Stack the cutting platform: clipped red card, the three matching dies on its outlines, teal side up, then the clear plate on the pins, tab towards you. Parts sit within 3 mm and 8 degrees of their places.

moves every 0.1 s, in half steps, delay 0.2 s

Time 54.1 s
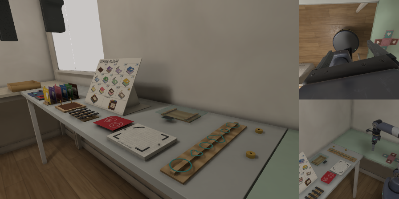C515 R465492312499600500586500449110e391421274

hold
B504500500
B515500500
B530500500
B544499500
B553499500
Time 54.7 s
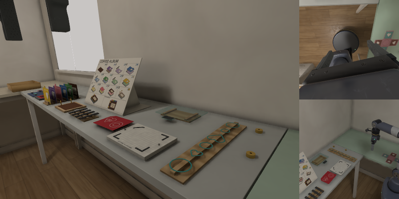C515 R467492315500600500586500450110e392421276

B558499500
B559500499
B552500499
B544499500
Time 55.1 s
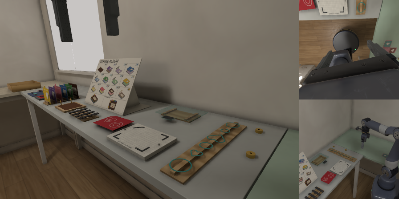C515 R480492336499600500586500449110e404421295

B533499500
B518500500
hold
hold
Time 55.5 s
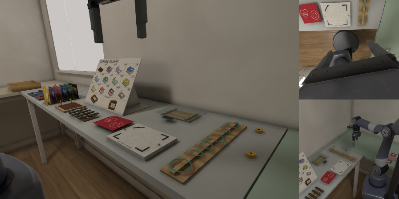C515 R489493352499600499586500449110e415421313

hold
hold
hold
hold
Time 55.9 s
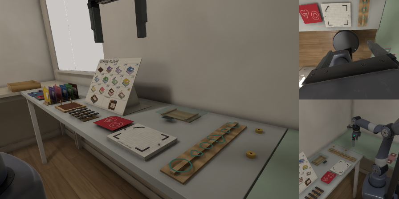C515 R489492351499600500586500449110e414421313

hold
R495510511500508500500
R489522526500520500500
R481538546501534501500
R476554563501546501500
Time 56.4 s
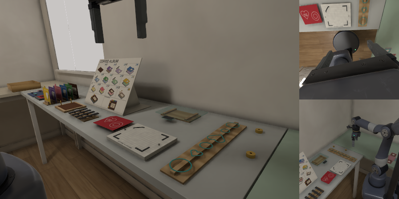C515 R488494353500600500584500446110e415421313

R472562573501552501500
R471564577501554501500
R468564577504556501500
R470566579504558501500
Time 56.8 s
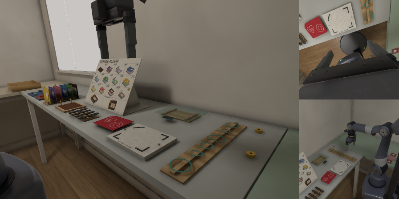C515 R483506367499600500561501420110e421421318

R470566579503558500500
R470566579503556500500
R470566579504556501500
R471564577504556501500
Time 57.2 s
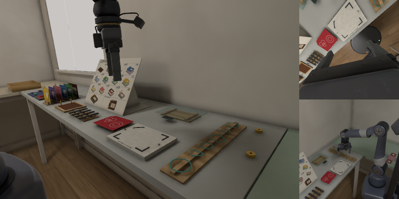C515 R477518381499600501527502404110e426422325

R470564579503556500500
R470564579503556500500
R471566577503558500500
R472564576504556498500
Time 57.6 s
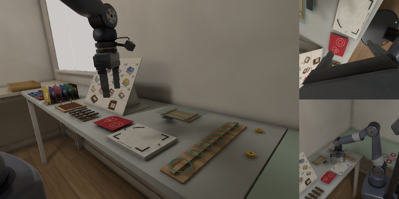C515 R470532398500600503486503401110e432426338

R475564567504548498500
R479564557503542500500
R486560539501530501500
R491552524503518500500
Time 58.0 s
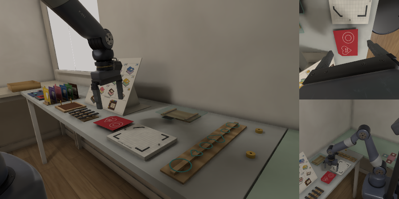C515 R464547415503600504448505415110e435433355

R496542513501510499500
R499534504
R500520500
hold
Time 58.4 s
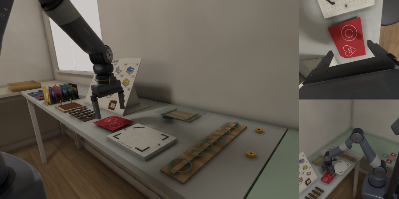C515 R462559421504600504434505425110e437439365

hold
hold
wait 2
R500498497
hold
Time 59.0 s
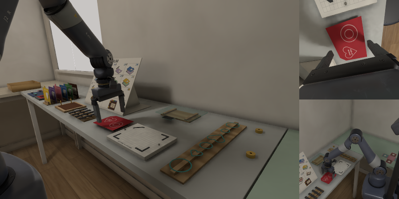C515 R462562421504600504434505425110e438440366

R500498497
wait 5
R503512497500502500500
R504524496
R504526496
R501522499500500503500
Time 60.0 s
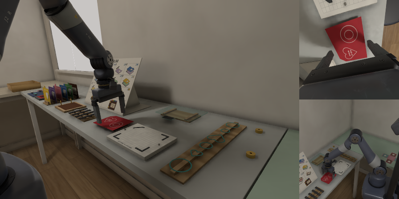C515 R462564421504600503433505426110e438442368

R501512499
R504502501
R503502500496500502500
R499504499492500506500
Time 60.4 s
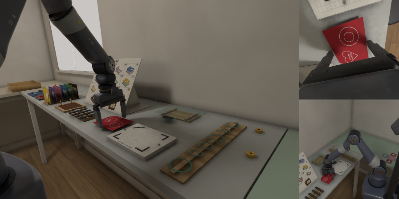C515 R463567421502600503433504426110e440443369

R499502499495500506500
hold
hold
R500498497500500500497
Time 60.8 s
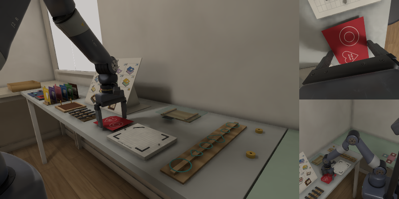C515 R463568421499600499433499426110e441445371

hold
hold
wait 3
R501486499
R504472493
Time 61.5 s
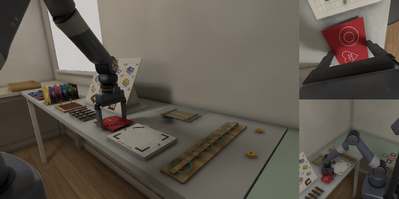C515 R463568421499600499433499426108e441445371

R518462475
R534466455500502500500
R549478439500504500500
R559492429500504500500
